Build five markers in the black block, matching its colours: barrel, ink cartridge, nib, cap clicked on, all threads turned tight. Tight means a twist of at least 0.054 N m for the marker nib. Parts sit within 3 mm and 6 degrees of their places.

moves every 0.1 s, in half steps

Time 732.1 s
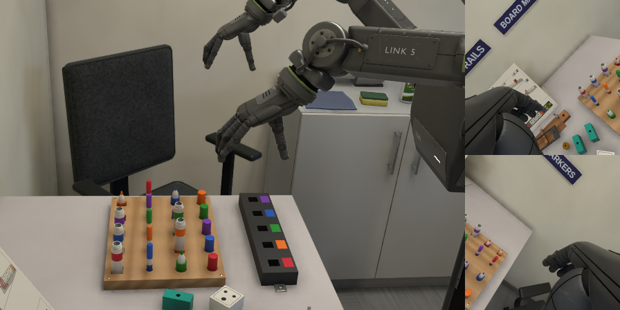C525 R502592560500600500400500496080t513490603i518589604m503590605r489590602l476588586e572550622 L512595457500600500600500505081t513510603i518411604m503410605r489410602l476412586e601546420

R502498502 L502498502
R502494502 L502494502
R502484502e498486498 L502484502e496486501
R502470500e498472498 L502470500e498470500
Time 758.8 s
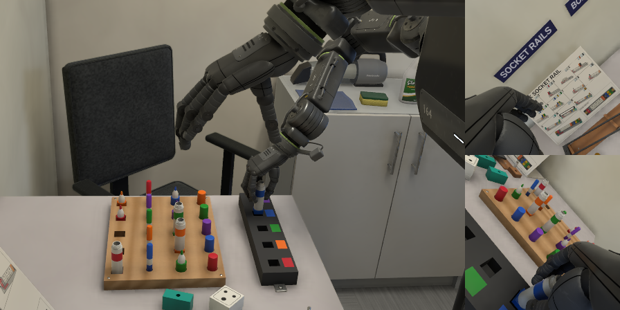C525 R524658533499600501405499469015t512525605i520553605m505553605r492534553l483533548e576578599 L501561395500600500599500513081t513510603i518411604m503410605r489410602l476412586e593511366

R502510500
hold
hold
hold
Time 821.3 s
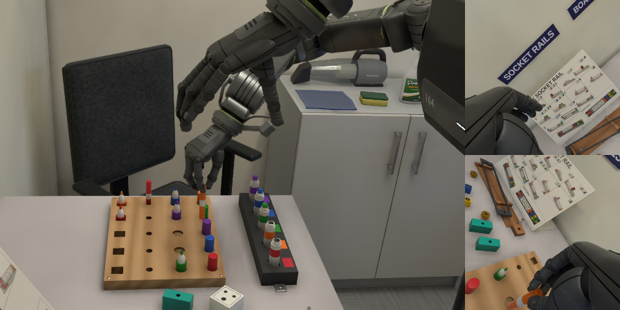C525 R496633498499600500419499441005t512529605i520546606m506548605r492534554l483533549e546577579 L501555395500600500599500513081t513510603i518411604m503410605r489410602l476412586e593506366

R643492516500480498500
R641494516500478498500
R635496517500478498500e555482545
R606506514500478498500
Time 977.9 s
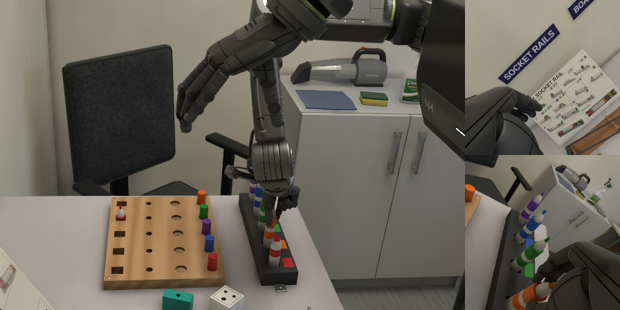C525 R528652502500600500533500594018t513524604i520555605m505554605r492534556l482533550e522554528 L501556395500600500599500513081t513510603i518411604m503410605r489410602l476412586e593508367

R502500502t501505499i499498500m500497499r500500498l500500499
Rt501510498i499496499m500495498l500500498
Rt501510497r500500497
R500498502500504502500t501511497i500495499m500494498l500500498e501496492
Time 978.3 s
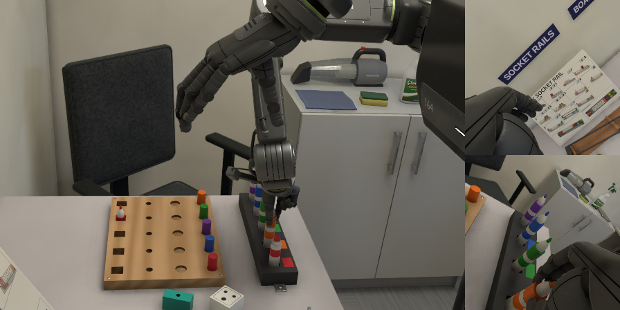C525 R528652502500600500531500595015t513526604i519554605m505553605r492534554l482533548e522554528 L501556395500600500599500513081t513510603i518411604m503410605r489410602l476412586e593508367

R500498502500526500500t501513496i499493498m500493497r500500498l501500498
R502498502500552500500r500500498
R502500502500586500500t501515495i499491497m500491496r500500498l500500498
R503500504500612500500m500491497r500500498e504520558
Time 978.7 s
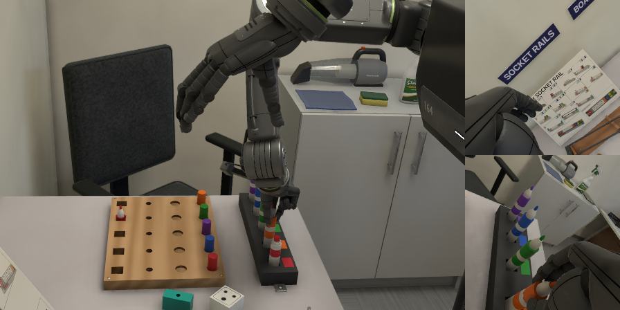C525 R528652502500600500554500584013t513527604i520553605m505552605r492534551l483533546e522555531 L501556395500600500599500513081t513510603i518411604m503410605r489410602l476412586e593509367

R501500504500628500500i499492498r500500498l500500498
R501500504498632500500e512518581
R502502502498634500500r500501498l500501499
R502500502498636500500t502514496i499494498m500493497l500501499e535542620
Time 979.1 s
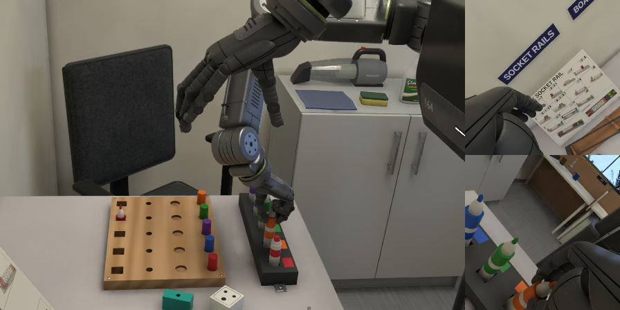C525 R528652502500600500594500533013t512526604i520552605m505552605r492534549l482533544e523558544 L501556395500600500599500513081t513510603i518411604m503410605r489410602l476412586e593508367

R502500502500636500500t502512497i499495499m500494498e549552630
R501500504500636500500t502509497i499496499m500495498r500501499l500501499
R501500504498636500500t502508498i499497499m500496499
R503500504498636500500t501505499i499498499m500497499
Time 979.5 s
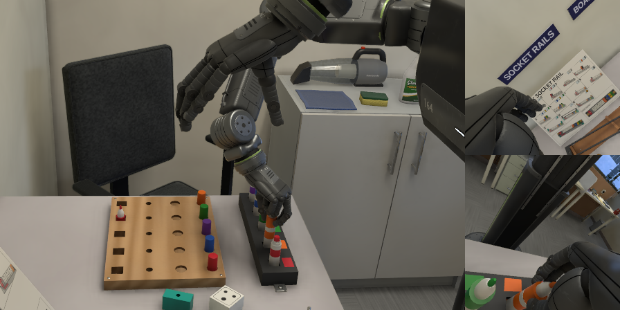C525 R528653502500600501585501447014t513526604i520553605m505552605r492535548l482535543e532564565 L501555395500600500599500513081t513510603i518411604m503410605r489410602l476412586e593508367

R502500502498636500500t501504499m500498499l500500501e565504592
R502500502498632500500i500499500r500500501e565506582
R504500501498620500500t501506499i500498500m500497499e556504565
R506498499496606501500t502510497i499496499m500495498e552514552
